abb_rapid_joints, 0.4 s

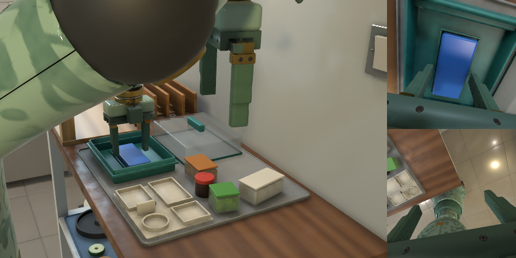R joints 137 33 -97 98 -99 123 -157, 441 -140 322, 0 0 -100, 0 -100 0, 110. L joints 70 79 -69 124 115 -104 0, 385 359 41, 0 -2 -100, 97 23 -1, 63. Torso joints 286. Base. Camera 265 -656 503, 24 89 -38, 97 -26 1
T_ROB_R: MoveAbsJ [137.0,32.9,-97.2,98.1,-99.4,122.6,-156.7], vmax, fine, tool0;
T_ROB_R: g_MoveTo 110.0;
T_ROB_L: MoveAbsJ [69.8,78.9,-68.5,124.2,114.6,-104.2,0.4], vmax, fine, tool0;
T_ROB_L: g_MoveTo 63.1;
Set_torso [285.9];
Set_base [0.0,0.0,0.0];

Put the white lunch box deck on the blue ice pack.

T_ROB_L: MoveAbsJ [73.9,75.4,-67.3,127.0,120.8,-111.6,3.4], vmax, fine, tool0;
T_ROB_L: g_MoveTo 58.1;
